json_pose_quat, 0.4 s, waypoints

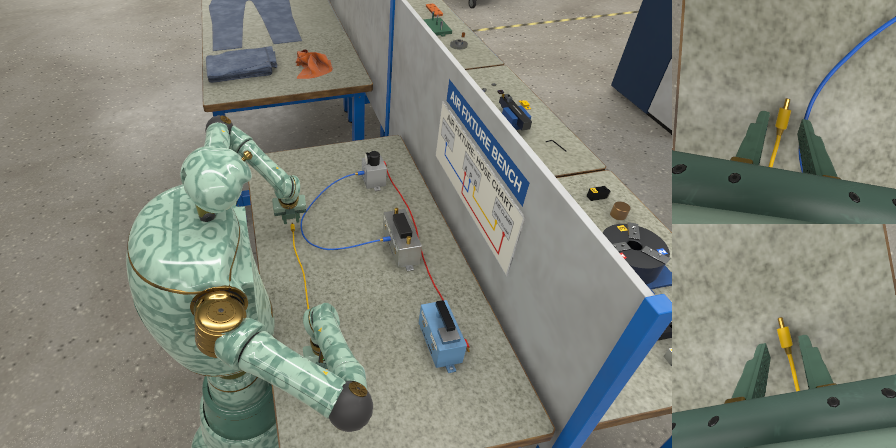R 268 -230 55, -1 -29 -96, -100 6 -1, 34. L 261 435 53, 2 29 -96, 100 -6 0, 34. Base. Camera 186 -908 1281, 13 72 -69, 98 -20 -3
{"right": {"position": [0.268, -0.230, 0.055], "rotation": [0.105, 0.676, -0.722, 0.106], "gripper": 0.034}, "left": {"position": [0.261, 0.435, 0.053], "rotation": [0.101, -0.720, -0.678, -0.108], "gripper": 0.034}, "base": [0.000, 0.000, 0.000]}

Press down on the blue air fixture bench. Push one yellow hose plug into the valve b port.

{"right": {"position": [0.268, -0.230, 0.050], "rotation": [0.105, 0.678, -0.720, 0.106]}, "left": {"position": [0.261, 0.433, 0.048], "rotation": [0.101, -0.722, -0.676, -0.108]}}
